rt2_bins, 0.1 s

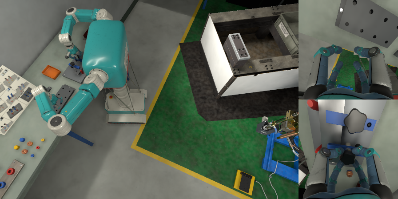R 316 -103 98, -1 0 -100, 52 -85 0, 29, tips 0 -22 123, 21 0 123, 0 21 123, -22 0 123. L 359 344 138, 0 -1 -100, 70 -71 1, 41, tips 0 27 123, 27 0 123, 0 -27 123, -27 0 123. Base. Camera -320 796 1298, 2 -40 -92, -100 -2 -1

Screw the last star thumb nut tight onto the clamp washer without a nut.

0 128 128 128 127 128 136 195 128 127 129 130 128 128 128 130 128 126 128 128 128 128 128 128 128 128 173 128 128 128 128 128 128 128 128 128 128 128 128 128 128 128
